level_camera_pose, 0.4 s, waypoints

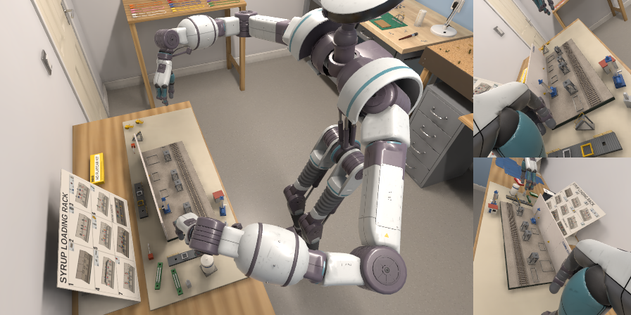R -315 875 1168, 0 100 0, -29 0 -96, 18, tips 21 31 153, 23 85 155, 9 55 93. L -156 952 500, -13 99 -5, 57 4 -82, 57, tips 22 -19 153, 30 -97 155, 5 -96 154. Base. Camera 1958, -1 74 68, 100 1 0
R421719542500600500471500404018t500500500i500500500m500500500 L461738375487599495557504418057t500500500i500500500m500500500 B500500500

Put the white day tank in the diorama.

Ri500501500 L470743360499600500556500417055t500499500i500501500m501500500
